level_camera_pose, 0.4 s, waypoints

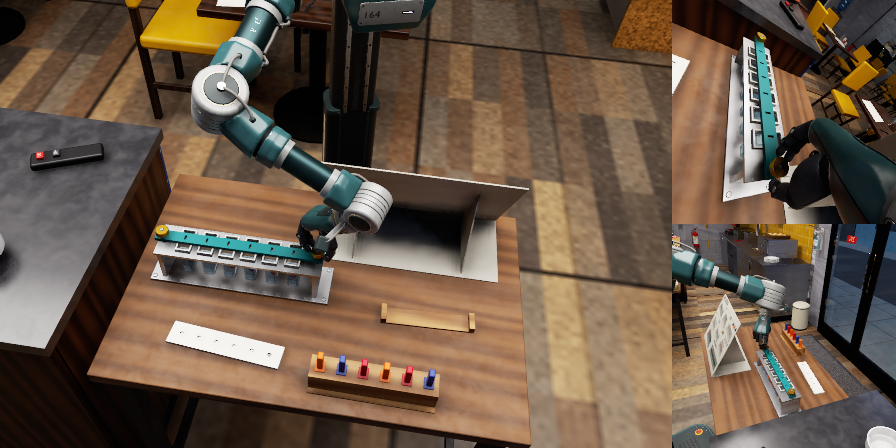R -1 973 776, 1 100 0, -75 1 66, 31, tips 14 23 125, 24 69 125, 7 70 125, -10 40 64, -21 39 58. Base. Camera 1099, 3 75 66, 100 -4 0
R500743444501600500425501566031t500500500i500500500m500500500r500500500l500500500 B500500500

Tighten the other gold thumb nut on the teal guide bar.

R499743444500600500401500484031i500499500r500500501l501500501
